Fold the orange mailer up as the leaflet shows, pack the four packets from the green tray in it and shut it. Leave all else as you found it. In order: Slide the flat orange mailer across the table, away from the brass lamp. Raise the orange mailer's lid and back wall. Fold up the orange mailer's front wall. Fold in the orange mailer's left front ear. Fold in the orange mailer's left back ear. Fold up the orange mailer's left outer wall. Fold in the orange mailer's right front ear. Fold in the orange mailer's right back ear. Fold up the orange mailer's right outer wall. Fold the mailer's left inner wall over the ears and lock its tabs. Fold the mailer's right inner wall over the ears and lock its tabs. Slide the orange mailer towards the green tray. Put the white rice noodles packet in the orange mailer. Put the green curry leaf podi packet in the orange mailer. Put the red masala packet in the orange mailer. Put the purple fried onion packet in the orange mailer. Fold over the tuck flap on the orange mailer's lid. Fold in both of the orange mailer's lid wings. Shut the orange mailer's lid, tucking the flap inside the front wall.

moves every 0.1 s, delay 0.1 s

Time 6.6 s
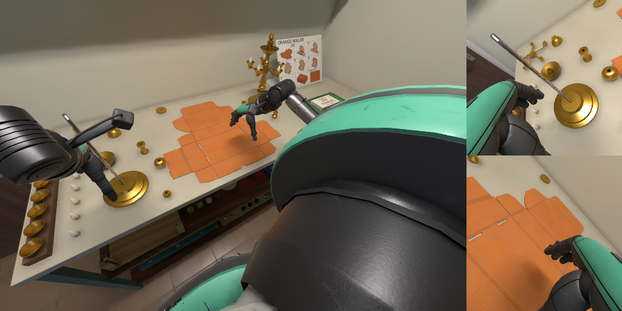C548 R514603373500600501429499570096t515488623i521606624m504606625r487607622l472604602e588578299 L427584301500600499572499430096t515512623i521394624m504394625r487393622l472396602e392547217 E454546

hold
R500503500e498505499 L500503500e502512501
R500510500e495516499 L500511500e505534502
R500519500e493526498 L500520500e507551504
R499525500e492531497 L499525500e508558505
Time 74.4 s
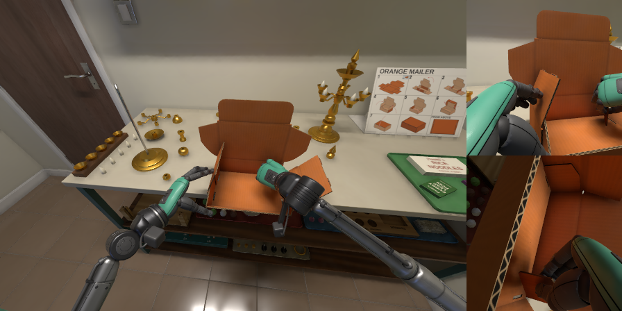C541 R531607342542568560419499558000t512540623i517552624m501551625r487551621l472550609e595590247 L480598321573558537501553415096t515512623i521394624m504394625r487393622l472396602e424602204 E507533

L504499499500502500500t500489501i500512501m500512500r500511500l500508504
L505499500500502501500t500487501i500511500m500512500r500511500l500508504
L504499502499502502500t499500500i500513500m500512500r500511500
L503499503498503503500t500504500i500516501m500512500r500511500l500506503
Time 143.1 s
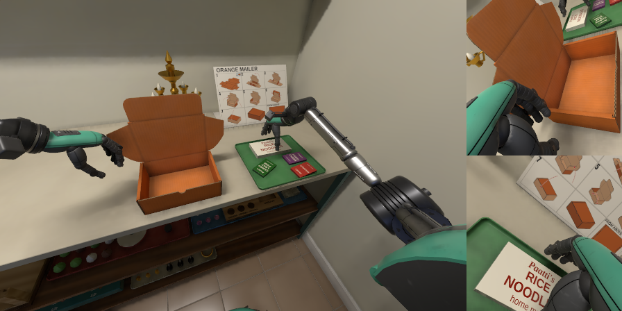C541 R543601394500600500467500594096t515488623i521606624m504607625r487607621l472605602e586572297 L419583327514599503445511417031t515476624i521430625m504430625r488429622l472427609e400584238 E481533

R505527502
R502519501
R501511500
hold
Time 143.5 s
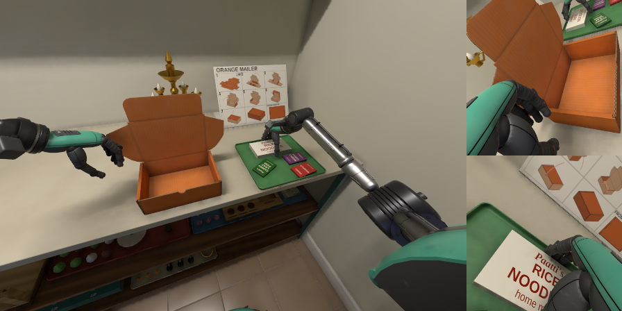C541 R545612395500600500467500594096t515488623i521606624m504607625r487607621l472605602e586575295 L419583327514599503445511417031t515476624i521430625m504430625r488429622l472427609e400584238 E481533

hold
hold
Rt500510501i500495501m500495500r500494500l500496502
hold
Rt500509501i500501500m500495500r500494500
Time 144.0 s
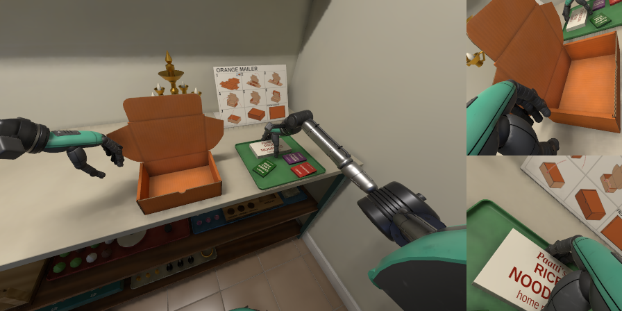C541 R545612395500600500467500594090t515497624i521602625m504602625r487601621l472601604e586575295 L419583327514599503445511417031t515476624i521430625m504430625r488429622l472427609e400584238 E481533

Rt500507500m500495500r500494500
Rt500502500m500495500r500494500
Rm500499500r500499500l500503498
Rt499509501i499493502m500499500r501498501l500504498
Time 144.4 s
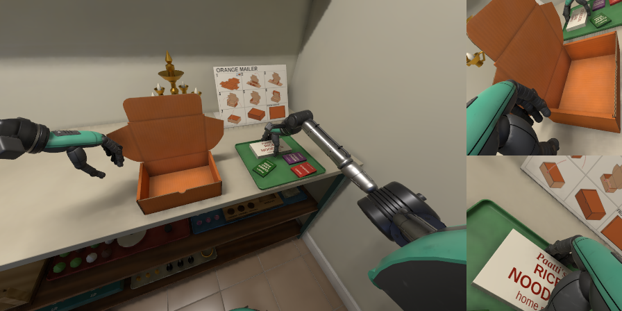C541 R545612395500600500467500594090t516498624i521606624m504600625r487599621l472601604e586575295 L419583327514599503445511417031t515476624i521430625m504430625r488429622l472427609e400584238 E481533

Rt499516501i499489503m500497500r501497501l500503499
Rt499522501i499487503m500495501
Ri500491502
Ri500491502m500494501l500499501
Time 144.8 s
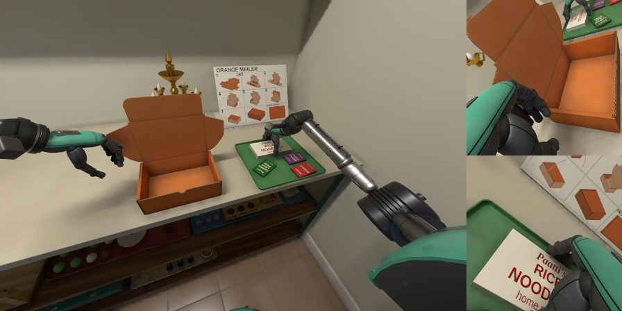C541 R545612395500600500467500594085t515500625i521601626m504600626r487600621l472603603e586575295 L419583327514599503445511417031t515476624i521430625m504430625r488429622l472427609e400584238 E481533

Rl500499501
hold
hold
Rl500499501
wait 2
R497483498
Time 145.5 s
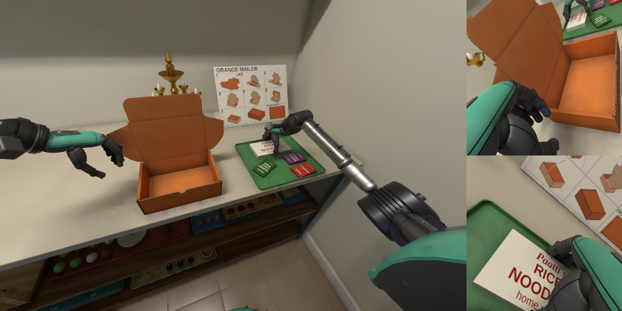C541 R545612395500600500467500594085t515500625i521601626m504600626r487600621l472600604e586575295 L419583327514599503445511417031t515476624i521430625m504430625r488429622l472427609e400584238 E481533

R493467496
R484459490r500496501l500501499
R474461481
R468464474l500502499
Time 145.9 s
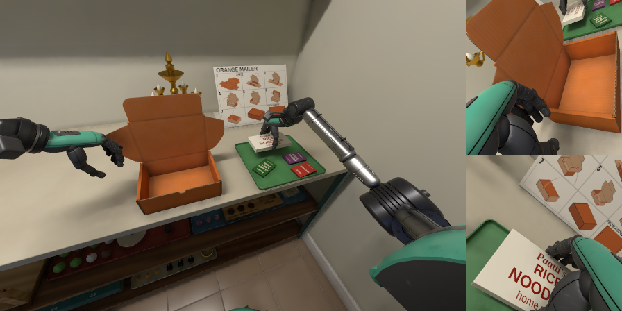C541 R538597391500600500467500594085t515500625i521601626m504600626r487600622l473601604e586572297 L419583327514599503445511417031t515476624i521430625m504430625r488429622l472427609e400584238 E481533

R467471470l499503499
R472484470
R479495472
R483499474
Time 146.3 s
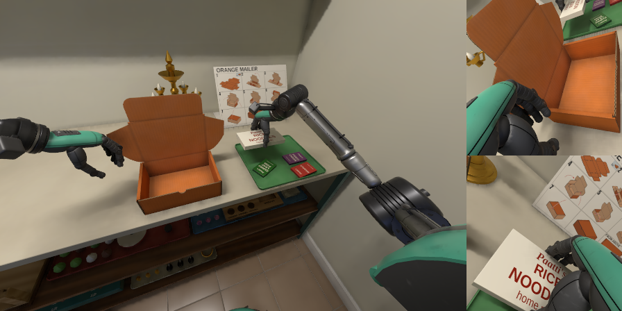C541 R526589377500600501467499595085t515500625i521601626m504600626r487600622l472604603e587573296 L419583327514599503445511417031t515476624i521430625m504430625r488429622l472427609e400584238 E481533

R483499475
R482500475
R482499475
R483499475e501502498
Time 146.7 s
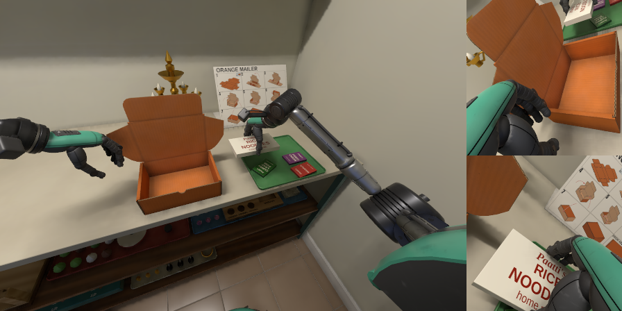C541 R519589367500600501467500595085t515500625i521601626m504600626r487600622l472604603e587575294 L419583327514599503445511417031t515476624i521430625m504430625r488429622l472427609e400584238 E481533

R483499475
R482499475
R481500476
R481500478
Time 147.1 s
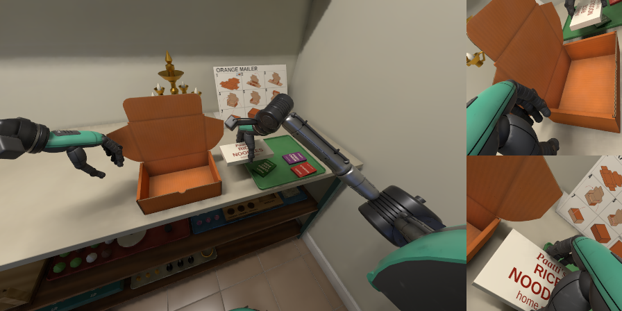C541 R510589356500600500468500595085t515500625i521601626m504600626r487600622l472604603e586577294 L419583327514599503445511417031t515476624i521430625m504430625r488429622l472427609e400584238 E481533

R478499478
R467499478
R454499478
R447499481
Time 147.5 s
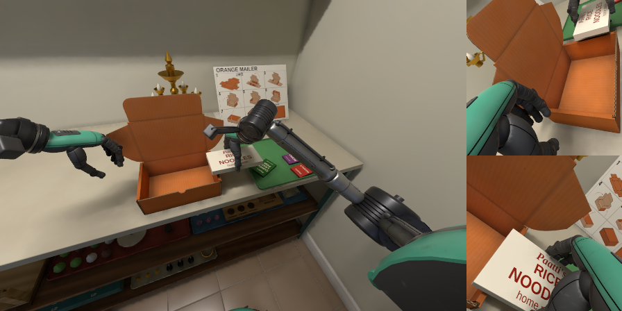C541 R497589347500600500468500595085t515500625i521601626m504600626r487600622l472604603e576580297 L419583327514599503445511417031t515476624i521430625m504430625r488429622l472427609e399584238 E481533

R445499485
R446499486
R446499486
R446499486e454495506
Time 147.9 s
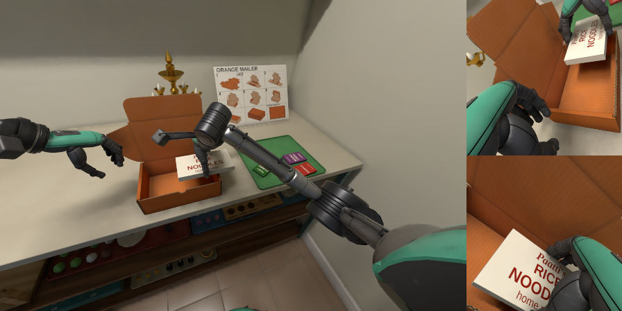C541 R473589341501600500468501595085t515500625i521601626m504600626r487600622l472604603e555581301 L419583327514599503445511417031t515476624i521430625m504430625r488429622l472427609e400584238 E481533

R449498487e458493504
R469498492
R490499497
hold
